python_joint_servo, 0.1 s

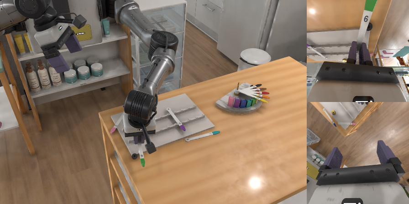R joints 102 23 -71 91 -80 93 11, 527 -26 336, 13 31 -94, 88 -47 -3, 94. L joints 82 17 -82 56 87 -101 29, 642 136 63, -21 1 -98, -17 -98 3, 11. Torso joints 624. Base. Camera 1290 -50 768, -72 27 -64, 35 94 0
right.servo_j([1.778, 0.403, -1.238, 1.596, -1.388, 1.631, 0.187])
right.gripper.move(0.094)
left.servo_j([1.429, 0.292, -1.424, 0.975, 1.527, -1.756, 0.510])
left.gripper.move(0.011)
torso.move(0.624)
base.move(0.000, 0.000, 0.000)

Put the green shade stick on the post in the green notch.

left.servo_j([1.439, 0.290, -1.418, 0.972, 1.530, -1.770, 0.510])
left.gripper.move(0.000)
